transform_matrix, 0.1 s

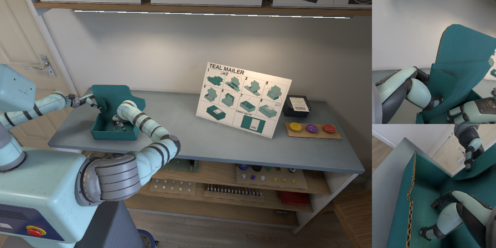R 513 5 14, 0 1 -100, 53 85 1, 53, tips 13 7 104, 18 70 105, 4 76 105. L 565 93 124, -2 -82 -57, -100 3 0, 9, tips 12 -24 103, 18 -46 104, 6 -46 103. Base. Camera -208 -455 820, 70 10 -71, 13 -99 -1
right matrix: -0.847 0.531 0.001 0.513 0.531 0.847 0.008 0.005 0.004 0.008 -1.000 0.014; gripper: 0.053; thumb: 0.013 0.007 0.104; index: 0.018 0.070 0.105; middle: 0.004 0.076 0.105
left matrix: -0.017 -1.000 -0.023 0.565 -0.570 0.028 -0.821 0.093 0.822 -0.001 -0.570 0.124; gripper: 0.009; thumb: 0.012 -0.024 0.103; index: 0.018 -0.046 0.104; middle: 0.006 -0.046 0.103
base: 0.000 0.000 0.000

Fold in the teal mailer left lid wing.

right matrix: -0.847 0.532 -0.001 0.513 0.532 0.847 0.001 0.004 0.002 0.001 -1.000 0.003; gripper: 0.070; thumb: 0.013 -0.003 0.105; index: 0.018 0.082 0.105; middle: 0.004 0.079 0.105
left matrix: -0.016 -1.000 -0.024 0.563 -0.569 0.029 -0.822 0.098 0.822 0.000 -0.569 0.123; gripper: 0.021; thumb: 0.013 -0.016 0.103; index: 0.018 -0.058 0.104; middle: 0.007 -0.058 0.104
